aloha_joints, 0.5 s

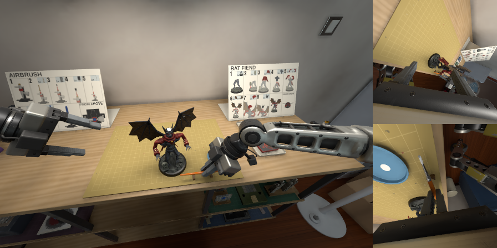R joints 77 49 -96 118 92 -53 147, 352 -66 45, -6 52 -85, -99 -13 0, 8. L joints -21 72 36 128 105 -71 -119, 363 278 196, 39 -59 -71, 38 -60 71, 85. Torso joints 391. Base. Head 0 40. Camera 125 0 454, 76 0 -64, 0 -100 0
[-0.373, 1.251, 0.633, 2.232, 1.841, -1.244, -2.072, 0.78, 1.343, 0.859, -1.671, 2.065, 1.600, -0.926, 2.559, 0.07, 0.391, 0.000, 0.000, 0.000, 0.001, 0.701]

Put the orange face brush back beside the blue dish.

[-0.373, 1.251, 0.634, 2.232, 1.841, -1.244, -2.072, 0.78, 1.321, 0.854, -1.679, 2.051, 1.583, -0.908, 2.547, 0.00, 0.391, 0.000, 0.000, 0.000, 0.001, 0.701]
